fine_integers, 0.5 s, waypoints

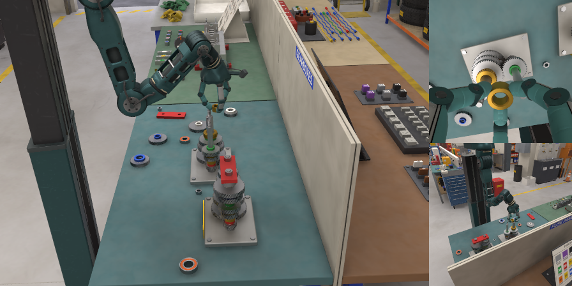R 405 42 250, 0 1 -100, -78 -62 -1, 25, tips 0 -21 151, 18 10 152, -18 11 152. Base. Camera 201 -1336 914, 12 86 -50, 99 -16 -4
40513,4185,24970,-28220,13603,4,2522,0,-2102,15120,1778,1027,15177,-1834,1059,15163,0,0,0

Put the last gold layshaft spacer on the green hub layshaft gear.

37592,1516,25115,-28135,13880,18,1046,0,-746,14476,-103,-62,14098,-33,-42,14160,13,0,2
